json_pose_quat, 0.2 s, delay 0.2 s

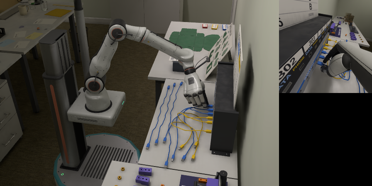R 719 -16 91, 47 0 -89, 1 -100 0, 3, tips 21 50 177, 23 86 179, 8 62 105, -14 57 94, -30 55 85. Base. Camera 745 -1514 1144, -22 81 -55, 97 24 -3
{"arm": {"position": [0.719, -0.016, 0.091], "rotation": [0.001, -0.971, -0.003, -0.240], "gripper": 0.003, "thumb": [0.021, 0.050, 0.177], "index": [0.023, 0.086, 0.179], "middle": [0.008, 0.062, 0.105], "ring": [-0.014, 0.057, 0.094], "little": [-0.030, 0.055, 0.085]}, "base": [0.000, 0.000, 0.000]}

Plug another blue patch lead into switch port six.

{"arm": {"position": [0.718, -0.016, 0.091], "rotation": [0.000, -0.968, -0.002, -0.251], "gripper": 0.000, "thumb": [0.021, 0.057, 0.177], "index": [0.024, 0.079, 0.179], "little": [-0.030, 0.056, 0.084]}}
